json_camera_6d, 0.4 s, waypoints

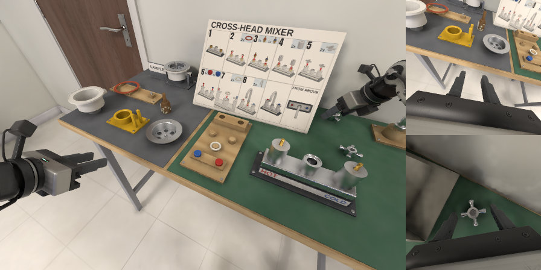R 463 -73 611, -11 33 94, 97 -16 17, 74. L -267 62 431, 33 -8 94, 91 29 -29, 36. Base. Head -1 44. Camera 398, 0 -72 -69
{"right": {"position": [0.463, -0.073, 0.611], "rotation": [-0.210, -0.930, 0.303, 0.971, -0.162, 0.174], "gripper": 0.074}, "left": {"position": [-0.267, 0.062, 0.431], "rotation": [0.248, -0.954, -0.168, 0.912, 0.289, -0.292], "gripper": 0.036}, "base": [0.000, 0.000, 0.000], "head": [-0.018, 0.767]}

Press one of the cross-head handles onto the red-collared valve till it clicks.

{"right": {"position": [0.462, -0.070, 0.618], "rotation": [-0.210, -0.930, 0.302, 0.971, -0.163, 0.172], "gripper": 0.074}, "left": {"position": [-0.267, 0.062, 0.431], "rotation": [0.248, -0.954, -0.168, 0.912, 0.289, -0.292], "gripper": 0.036}, "base": [0.000, 0.000, 0.000], "head": [-0.018, 0.767]}
